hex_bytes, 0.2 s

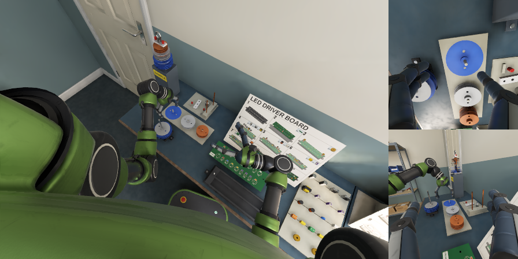R 140 627 295, -62 0 78, 78 0 62, 126, tips 0 -75 146, 12 74 147, -12 74 147. L -148 771 528, -1 100 -1, 78 1 63, 92, tips 0 55 145, 12 -54 147, -12 -53 147. Camera 848, 0 89 46, 100 0 0

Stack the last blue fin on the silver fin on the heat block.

8027FE7FA80080080000080080080080080080080080080082987389780080080044C800800800800800800800800800
